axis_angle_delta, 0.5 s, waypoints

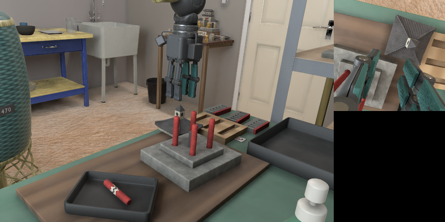R 705 181 160, 0 -1 -100, 33 94 -1, 40. Camera 1028 -504 387, -44 83 -36, 87 48 5

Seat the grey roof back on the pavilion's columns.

position: -2.5 5.2 -3.4; rotation: 0.94 -0.33 0.00 0.3
